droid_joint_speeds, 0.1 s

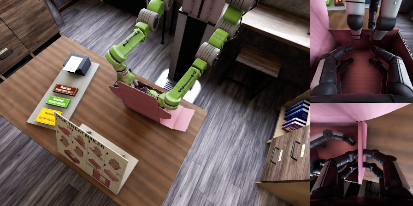R joints -4 -9 77 31 53 -119 131, 536 -114 69, 2 22 -97, 9 -97 -22, 3, tips 18 -9 141, 18 10 141, -18 9 141, -18 -10 143. L joints -8 -2 56 27 84 -91 26, 539 -70 39, 5 -83 -56, -100 -7 1, 40, tips 18 28 146, 18 -28 147, -18 -28 147, -18 28 147. Torso joints 693. Base. Camera 899 242 880, -40 -21 -89, -52 85 3

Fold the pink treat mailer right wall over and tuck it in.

[0.00, 0.00, 0.00, 0.00, 0.00, 0.00, 0.00, 1.00, 0.000, 0.000, 0.000, 0.000, 0.000, 0.000, 0.000, 0.000, 0.000, 0.000, 0.000, 0.000, -0.06, 0.08, -0.08, -0.04, -0.03, 0.09, -0.03, 0.68, 0.000, 0.000, 0.000, 0.000, 0.000, 0.000, 0.000, 0.000, 0.000, 0.000, 0.000, 0.000, 0.000, 0.000, 0.000, 0.00]
